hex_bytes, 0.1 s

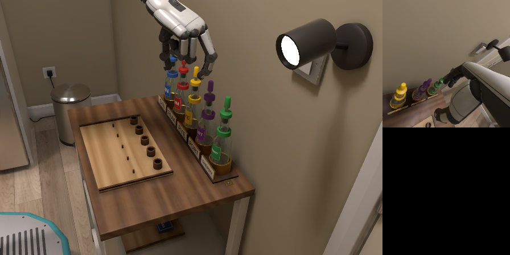R 4 378 843, 4 100 0, 92 -3 -40, 81, tips 21 15 177, 34 117 178, 9 118 178, -14 57 94, -31 55 84. Base. Camera 690, 3 56 83, 100 -5 0

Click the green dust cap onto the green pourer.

8096F47C77FE7F47F4673800800800800800800800800800800800800800800800800800800
